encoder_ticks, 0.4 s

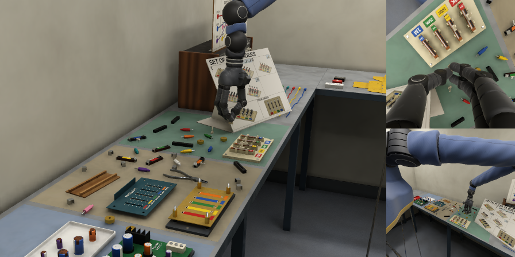R joints 69 91 -100 114 -58 -10 90, 456 -632 949, 4 6 -100, 94 34 6, 0, tips 0 -7 175, 15 7 178, -15 7 177. Torso joints 926. Base. Camera 902 998 1465, -18 -93 -32, -98 18 2
2834,3081,914,3350,1388,1934,3069,0,0,-7,175,15,7,178,-15,7,177,926,0,0,2048

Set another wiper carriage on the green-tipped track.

2790,3091,892,3425,1440,1885,3195,0,0,-1,173,15,2,175,-15,4,176,926,0,0,2048
